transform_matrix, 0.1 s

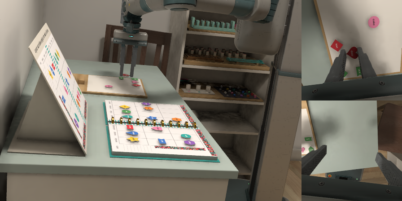R 625 -17 231, 0 0 -100, 0 -100 0, 128. L 556 274 56, 1 0 -100, 97 22 1, 30. Base. Camera 300 2033 478, 8 -96 -28, -99 -12 11
right matrix: 1.000 -0.001 -0.002 0.625 -0.001 -1.000 -0.001 -0.017 -0.002 0.001 -1.000 0.231; gripper: 0.128
left matrix: -0.223 0.975 0.007 0.556 0.975 0.223 -0.003 0.274 -0.004 0.006 -1.000 0.056; gripper: 0.030
base: 0.000 0.000 0.000

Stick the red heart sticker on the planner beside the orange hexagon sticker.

right matrix: 1.000 -0.001 -0.001 0.624 -0.001 -1.000 -0.001 -0.016 -0.001 0.001 -1.000 0.232
left matrix: -0.228 0.974 0.000 0.518 0.974 0.228 -0.003 0.330 -0.003 -0.001 -1.000 0.061; gripper: 0.025
